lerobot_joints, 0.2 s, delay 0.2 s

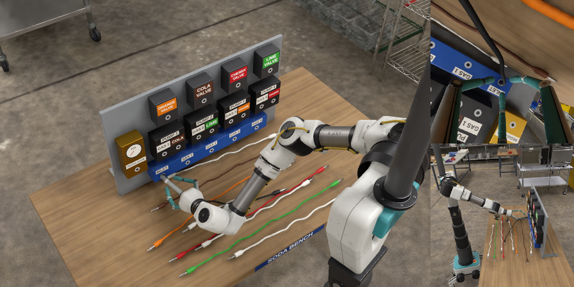R joints 61 6 -125 71 -4 -81 42, 704 11 71, 92 -21 -34, 22 97 0, 40, tips 0 -27 199, 23 13 199, -23 13 200. Torso joints 469. Base. Camera -215 737 1492, 47 -50 -73, -73 -68 -1
{"j1.pos": 60.9, "j2.pos": 5.9, "j3.pos": -125.2, "j4.pos": 70.6, "j5.pos": -3.7, "j6.pos": -81.0, "j7.pos": 41.9, "grip.pos": 23, "thumb_x.pos": 0.0, "thumb_y.pos": -26.9, "thumb_z.pos": 199.4, "index_x.pos": 22.9, "index_y.pos": 12.9, "index_z.pos": 199.2, "middle_x.pos": -22.8, "middle_y.pos": 13.2, "middle_z.pos": 199.7, "t1.pos": 469.1, "forward.pos": 0.0, "left.pos": 0.0, "turn_left.pos": 0.0}

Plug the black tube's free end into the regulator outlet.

{"j1.pos": 61.2, "j2.pos": 13.5, "j3.pos": -119.7, "j4.pos": 95.1, "j5.pos": -0.4, "j6.pos": -95.3, "j7.pos": 41.3, "grip.pos": 23, "thumb_x.pos": 0.0, "thumb_y.pos": -25.9, "thumb_z.pos": 199.4, "index_x.pos": 22.8, "index_y.pos": 13.9, "index_z.pos": 199.2, "middle_x.pos": -22.8, "middle_y.pos": 12.8, "middle_z.pos": 199.7, "t1.pos": 469.0, "forward.pos": 0.0, "left.pos": 0.0, "turn_left.pos": 0.0}
